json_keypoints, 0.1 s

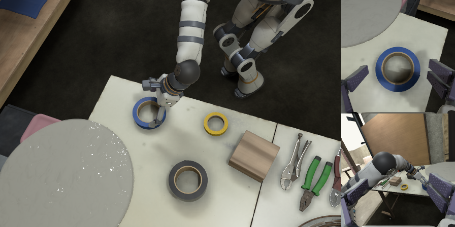R 325 27 340, 30 95 -7, 90 -31 -30, 120. L 600 304 53, 54 -19 -82, -33 -94 0, 120. Camera 630 749 921, -9 -41 -91, -91 41 -10
{"right": {"points": [288.5, -87.2, 348.0, 261.7, 48.5, 360.7, 388.0, 5.2, 318.6]}, "left": {"points": [534.8, 327.0, 151.1, 576.6, 237.7, 53.2, 623.2, 369.7, 52.8]}}

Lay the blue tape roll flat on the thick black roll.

{"right": {"points": [288.7, -87.0, 348.1, 261.8, 48.8, 360.7, 388.1, 5.5, 318.7]}, "left": {"points": [540.3, 324.1, 133.0, 582.2, 234.8, 35.2, 628.9, 366.8, 34.8]}}
